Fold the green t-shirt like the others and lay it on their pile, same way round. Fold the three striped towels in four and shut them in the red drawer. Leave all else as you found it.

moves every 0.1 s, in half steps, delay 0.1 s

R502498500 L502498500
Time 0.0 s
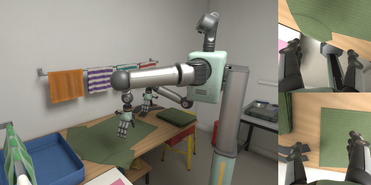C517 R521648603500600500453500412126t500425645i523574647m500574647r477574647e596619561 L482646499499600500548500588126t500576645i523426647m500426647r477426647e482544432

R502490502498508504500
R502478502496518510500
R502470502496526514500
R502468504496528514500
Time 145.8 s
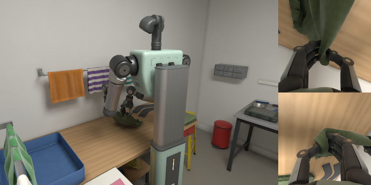C517 R472651573479597511414476545004t500494642i523512646m500515646r477510645e571622564 L436651600510598516447519417008t500510642i523487645m500484646r477488645e451617515

R502458498e500458498 L500456500e502458506
R502468498e502460498 L500466500e508460506
R502482496e504470498 L500480500e512472506
Re502488498
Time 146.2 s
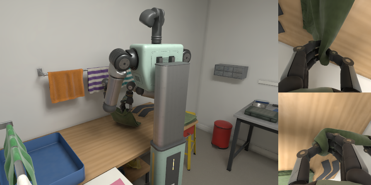C517 R472643573479597511414476545004t500494642i523512646m500515646r477510645e571613564 L436643600510598516447519417008t500510642i523487645m500484646r477488645e451608515

hold
R502500498
hold
L500496500
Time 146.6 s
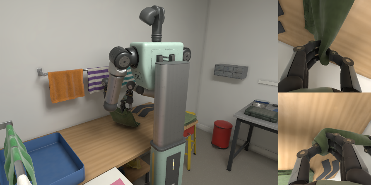C517 R472642573479597511414476545004t500494642i523512646m500515646r477510645e571612564 L436642600510598516447519417008t500510642i523487645m500484646r477488645e452606515

hold
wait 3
R506492504502496502500 L500490502502496502500
R510484512506492502500 L502484506506492502500e506502498
R512480516508490502500 L504480506508492504500e512504496
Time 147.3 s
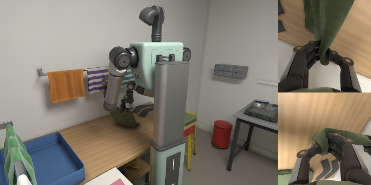C517 R473641574478597512413475543004t500494642i523512646m500515646r477510645e572612564 L436641601509598517448520417008t500510642i523487645m500484646r477488645e452606515

R514478520508490500500 L504478506508490504500e510504496
R514476522508490500500r500490496 L504476508510490504500e504502496
R514476522510488502500 L504474508510488504500
R514474524510486502500 L504474508510488504500
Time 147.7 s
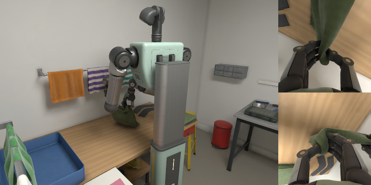C517 R475636579476596516411472535004t500494642i523512646m500515646r477510645e574611567 L437637603505597525454524414008t500509642i523487645m500484646r477488645e454607514

R516470526510486502500m500483494 L504472508512486504500
R518470528512486502500 L504470508512486506500m500515494
R518470528514484502500t500520488 L504470508512486506500
R516468530514484502500 L504468508514484506500i500511495
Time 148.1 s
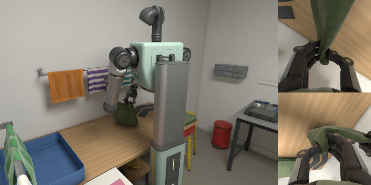C517 R479630585473594522408468522004t500494642i523512646m500515647r477510645e578611570 L437631605499594533462530413008t500509642i523487645m500484646r477488645e452607512

R518466532514484502500 L506468508514484504500e504504490
R518464532514482502500i500487495 L506466508514484506500e500502490
R520464534514482502500 L506464508516482506500i500511496e486496492
R520462534514482500500 L504464506516482506500
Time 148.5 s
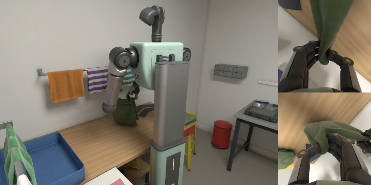C517 R482623593468591528407465507004t500494642i523512646m500515647r477510645e581610572 L439624607491590542472538412008t500509642i523487645m500484646r477488645e451608509

R518462534514482498500t500520488i500487494 L504464506516482504500
R514462536514480494500r500489495 L504462506516482500500
R510462538514480492500 L504462506514480498500
R509462540516482492500 L504462506514478498500
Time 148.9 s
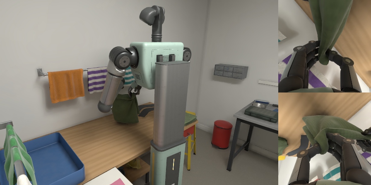C517 R486615601466588532406468489003t500494642i523512646m500515647r477510645e583610571 L440617609484585550483548414008t500509642i523487645m500484646r477488645e444606508

R509460542516482494500 L504462506516480498500
R507460540516482494500 L504462506516480498500
R505462540516482492500 L504460506514480498500
R505464540514482492500 L504462504514480498500
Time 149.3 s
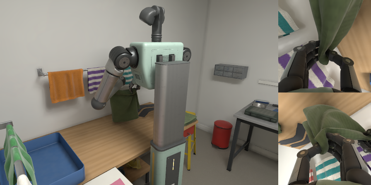C517 R487607610466586538407475473003t500494642i523512646m500515647r477510645e579610572 L441609610477579556497557418007t500509642i523487645m500484646r477488645e434600509

R503466540514482492500 L504464504514480498500
R502468538514482492500 L504466504514480498500
R502472538514484492500 L506468504514482498500
R500474536516484490500 L506470504514482496500
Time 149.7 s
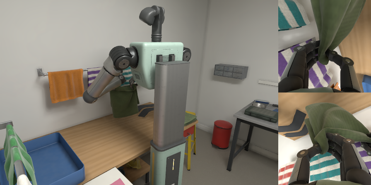C517 R487600619465584542410484459003t500494642i523512646m500515647r477509645e574610574 L441602612470574560510565425007t500509641i523487645m500484646r477488645e420590512

R500476534516484488500 L506472504514480492500
R498476534514486488500 L506474502514480492500
R498480532514488490500 L508476502512482492500
R498480530514488490500 L506478500512482492500
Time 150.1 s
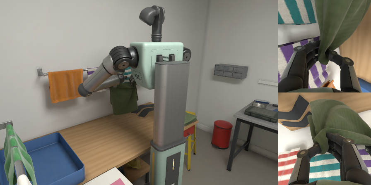C517 R486595627467582547415496448003t500494642i523512646m500515647r477509645e569608578 L443596613465569563524572434007t500508641i523487645m500484646r477488645e411580517

R498482528512488490500 L508480500510482494500
R496484526510488492500 L508480500510484494500
R496488526510490492500r500490496 L508482500510486494500
R498488522510490492500 L506486498508488494500
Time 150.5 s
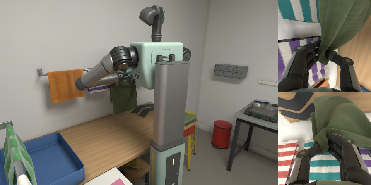C517 R485592633468580551420506440003t500494642i523512646m500515647r477509645e567607582 L444592614461566564535575444007t500508641i523487645m500484646r477489645e406571521

R498490518508492492500 L504488498506488496500
R500494510506496496500t500520488i500486494 L502492498504492498500
R502496504
L500498496
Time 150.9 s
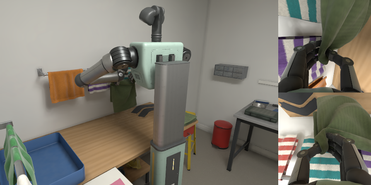C517 R485590637469579553423512437003t500494642i523512646m500515647r477509645e565605585 L445591614458565564540576449007t500508641i523487645m500484646r477489645e405566525

hold
hold
hold
hold
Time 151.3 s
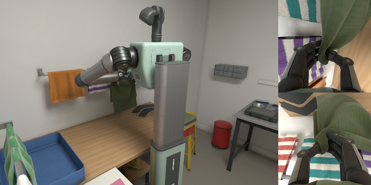C517 R485590637469579553423512437003t500494642i523512646m500515647r477509645e565605585 L445591614458565564540576449007t500508641i523487645m500484646r477489645e405566525

hold
hold
hold
hold
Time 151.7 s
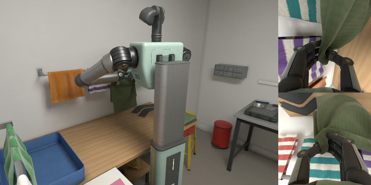C517 R485590637469579553423512437003t500494642i523512646m500515647r477509645e565605585 L445591614459565564540576449007t500508641i523487645m500484646r477489645e405566525

hold
hold
hold
hold
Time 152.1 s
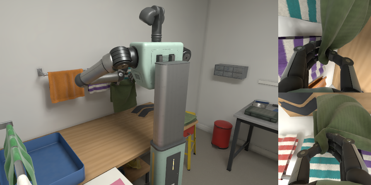C517 R485590637469579553423512437003t500494642i523512646m500515647r477509645e565605585 L445591614459565564540576449007t500508641i523487645m500484646r477489645e405566525

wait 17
B500499500
B499494501
B498487503
B497478505
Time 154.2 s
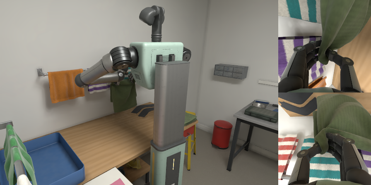C517 R485590637469579553423512437003t500494642i523512646m500515647r477509645e566605585 L445591614459565564541576449007t500508641i523487645m500484646r477489645e405566525

B497470506
B496463507
Rm500482493 B495457508
B494450510
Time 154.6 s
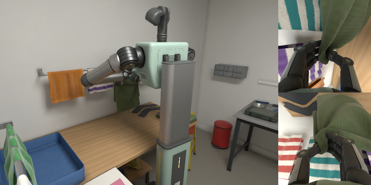C517 R494590641468579553424512436003t500494642i523512646m500515647r477509645e576606591 L455591617457565563541576450007t500508641i523487645m500484646r477489645e416566528

B494445511
B493441512
B493437513
B493434513
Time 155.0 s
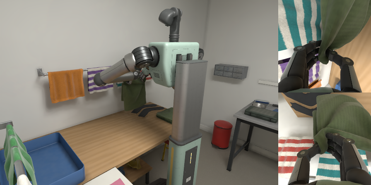C517 R511590650466579552427512433003t500494642i523512646m500515647r477509645e595605602 L473591624455565562543576451007t500508641i523487645m500484646r477489645e438566534

B492432514
B492430514
B492431514
B492431514
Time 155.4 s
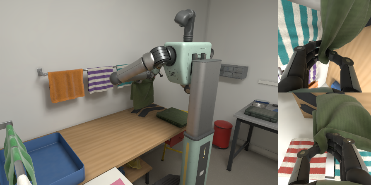C517 R533590661464579550429512430003t500494642i523512646m500515647r477509645e618605617 L496591635453565560545576453007t500508641i523487645m500484646r477489645e464566542

B493434513
B493436513
B493438512
B493444511
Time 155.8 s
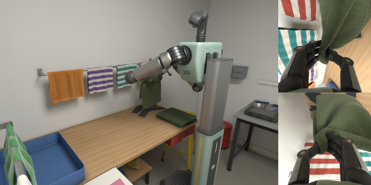C517 R554590674462579549432512427003t500494642i523512646m500515647r477509645e641605633 L518591646450565558547576455007t500508641i523487645m500484646r477489645e490566552

B494448510
B495455510
B496461508
R496500496500500498500 B496467507
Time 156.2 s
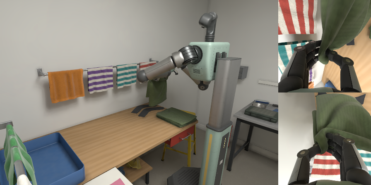C517 R571590684460579547435512425003t500495642i523512646m500515647r477509645e658605646 L536590655448565556548576457007t500508641i523487645m500484646r477489645e510566560

B497474505
R500500496 B498482503
B499491502
hold
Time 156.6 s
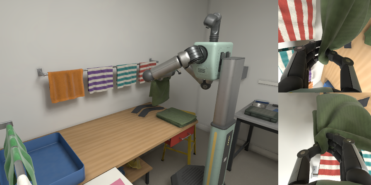C517 R578590690459579546436512424003t500495642i523512646m500515647r477509645e666605653 L544591660447565555549576457007t500508641i523487645m500484646r477489645e520566564

hold
hold
hold
hold
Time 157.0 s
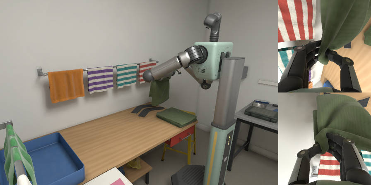C517 R577590689460579546436512424003t500495642i523512646m500515647r477509645e667605653 L543591659447565555549576458007t500508641i523487645m500484646r477489645e520566564

hold
hold
hold
hold
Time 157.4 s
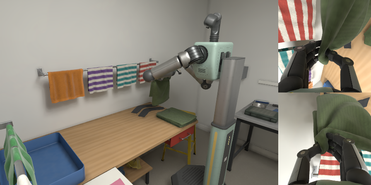C517 R578590690459579546436512424003t500495642i523512646m500515647r477509645e667605653 L544591660447565555549576458007t500508641i523487645m500484646r477489645e520566564

R502498498500500500500 L502498498500500500500
hold
hold
hold
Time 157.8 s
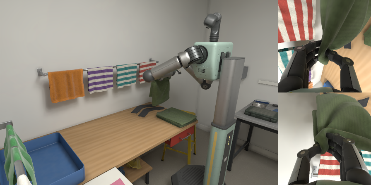C517 R578590689459579546436512424003t500495642i523512646m500515647r477509645e667606653 L544591660448565555549576458007t500508641i523487645m500484646r477489645e520566565

hold
hold
hold
hold
hold
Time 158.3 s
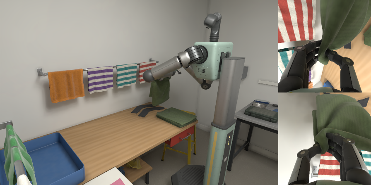C517 R578590689459579546436512424003t500495642i523512646m500515647r477509645e667606653 L544591660448565555549576458007t500508641i523487645m500484646r477489645e520566565

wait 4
R504514498500500498500 L502512494
R506528496498500498500 L504526490500498498500
R510536494498500496500 L506534488500498496500
R514540492498500496500 L508536484498498494500
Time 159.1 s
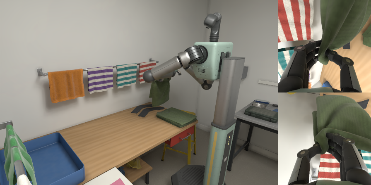C517 R578593689460580545437511424003t500495642i523512646m500515647r477509645e668606652 L544594659448565555550576458007t500508641i523487645m500484646r477489645e520567564

R518542486496500496500 L512538478496498494500
R522542480494500494500 L518538474496500494500
R530542474494500494500 L526538470494500494500
R534542468494500494500 L530540464492500494500
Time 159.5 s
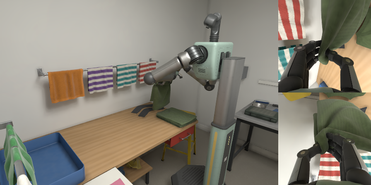C517 R582602685462583542437511423003t500495642i523512646m500515647r477509645e674608650 L548603655451569553554572456007t500508641i523487645m500484646r477489645e522570560

R536542466494500494500 L532540462494500496500
R536542466494500494500 L532540462494498496500e496494496
R536542466494500494500 L532538464494498494500e498498498
R536540466494500494500 L532538464494500494500e500502496
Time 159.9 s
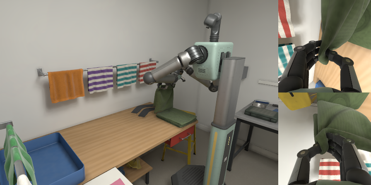C517 R589611678465586538438509422003t500495642i523512646m500515647r477509645e683610645 L554612647453573550556568453007t500508641i523488645m500484646r477489645e521569559

R534538468492498494500 L530536462494500494500
R532536470494498496500 L528532464494500496500
R532532470494500496500 L528530466494500496500
R530528474494500496500 L526526472494498496500
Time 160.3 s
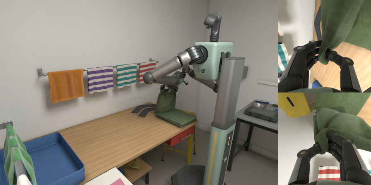C517 R595619670467588533439507421003t500495642i523512646m500515647r477509645e692611640 L560620640456576547558564450007t500508641i523488645m500484646r477489645e520569559

R526524478496500496500 L522524474
R522520482 L518518478496500498500
R512512488498500498500 L510510486
R506506496
